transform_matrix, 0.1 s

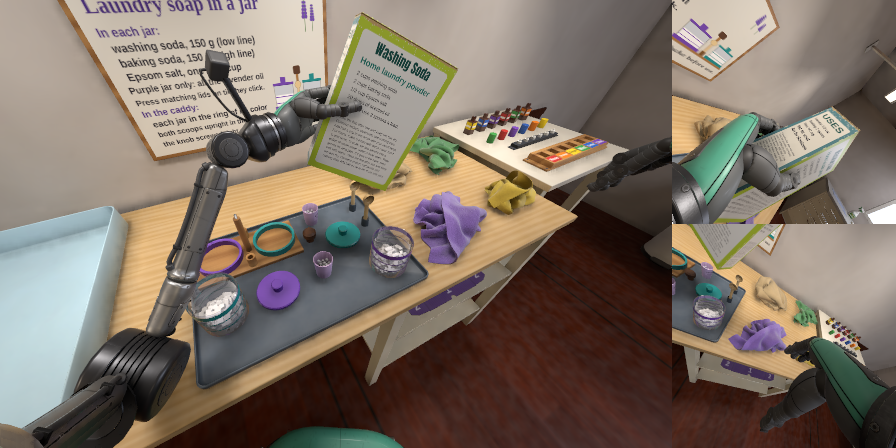R 402 -392 291, -1 0 -100, 97 26 -1, 96, tips 15 -12 123, 21 106 124, 4 106 125, -13 107 122, -28 104 102. L 580 2 367, 9 -99 11, -100 -9 1, 49, tips 15 -13 124, 20 -77 125, 4 -76 125, -13 -75 121, -28 -74 110. Base. Head 3 37. Camera 142 6 497, 72 4 -70, 5 -100 -1
right matrix: -0.261 0.965 -0.007 0.402 0.965 0.261 0.003 -0.392 0.005 -0.006 -1.000 0.291; gripper: 0.096; thumb: 0.015 -0.012 0.123; index: 0.021 0.106 0.124; middle: 0.004 0.106 0.125; ring: -0.013 0.107 0.122; little: -0.028 0.104 0.102
left matrix: 0.000 -0.996 0.091 0.580 0.108 -0.091 -0.990 0.002 0.994 0.010 0.107 0.367; gripper: 0.049; thumb: 0.015 -0.013 0.124; index: 0.020 -0.077 0.125; middle: 0.004 -0.076 0.125; ring: -0.013 -0.075 0.121; little: -0.028 -0.074 0.110
base: 0.000 0.000 0.000
head: 0.050 0.645

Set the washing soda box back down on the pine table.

right matrix: -0.261 0.965 -0.008 0.402 0.965 0.261 0.004 -0.394 0.005 -0.007 -1.000 0.290
left matrix: -0.002 -0.995 0.100 0.583 0.116 -0.100 -0.988 0.009 0.993 0.010 0.116 0.366; gripper: 0.034; thumb: 0.018 -0.046 0.116; index: 0.021 -0.059 0.121; middle: 0.004 -0.070 0.124; ring: -0.013 -0.073 0.121; little: -0.028 -0.075 0.110
